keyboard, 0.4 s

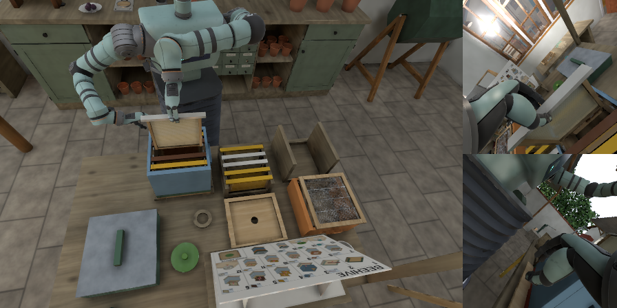R -317 817 704, 46 88 12, 85 -48 22, 30, tips 12 17 105, 18 60 105, 4 60 106. L -145 566 532, 1 100 1, -17 -1 99, 15, tips 13 -25 104, 18 -52 105, 3 -53 105. Base. Camera 985, 7 82 57, 100 -8 0

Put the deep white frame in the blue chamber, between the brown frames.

L> a7 f8 s1 x15
